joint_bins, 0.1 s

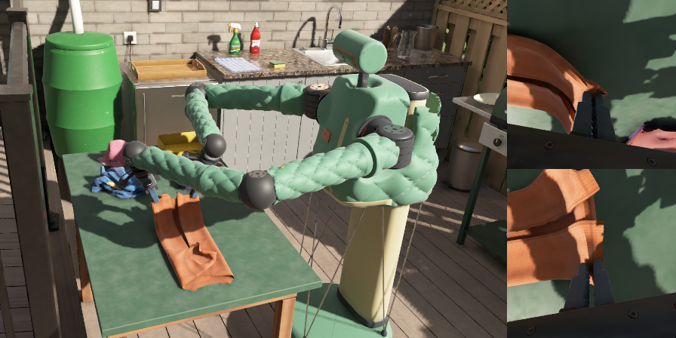R joints 83 45 -91 126 -119 89 82, 665 -123 897, 34 -7 -94, 0 -100 7, 8. L joints 86 12 -92 74 -74 92 -118, 810 -127 898, -34 -7 -94, 0 -100 7, 3. Torso joints 625. Base. Camera 1232 1521 1856, -40 -81 -44, -91 41 7

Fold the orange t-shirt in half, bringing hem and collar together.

130 123 130 127 132 133 130 18 129 133 130 132 130 129 127 2 128 128 128 128
